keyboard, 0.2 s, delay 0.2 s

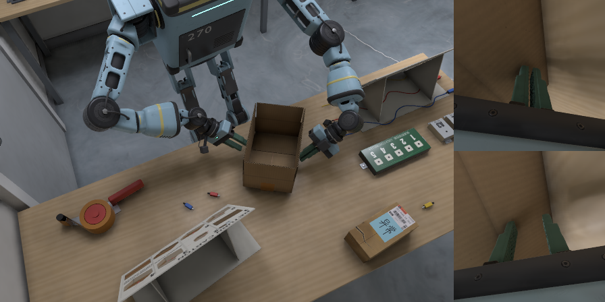R 0 1130 708, 79 59 -18, -57 81 14, 38. L 213 1141 659, -74 61 -27, 65 54 -53, 5. Base. Camera 1958, -4 85 52, 100 5 0

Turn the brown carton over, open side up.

R> a16 r10 w2 i1 e1 L> d18 r12 s1 z3
